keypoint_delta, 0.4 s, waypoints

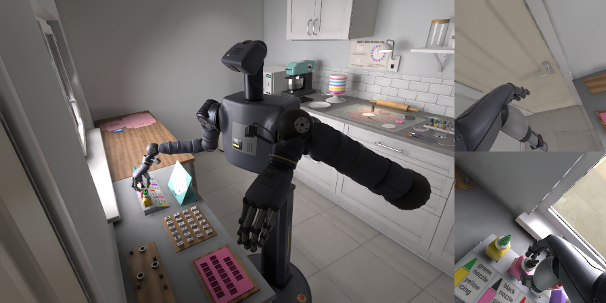R -522 761 1183, 0 100 1, -82 1 -57, 35, tips 15 22 124, 24 71 125, 6 72 125, -10 41 66, -21 39 59. L 44 385 425, 0 100 0, 67 0 74, 96, tips 15 12 123, 21 -106 124, 4 -106 125, -13 -107 122, -28 -104 102. Base. Camera 860, -3 44 90, 100 7 0

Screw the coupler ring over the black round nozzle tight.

R498499502466500515530499480t500500500i501500500m500499500r500500500l500500500 L500500499 B500500500
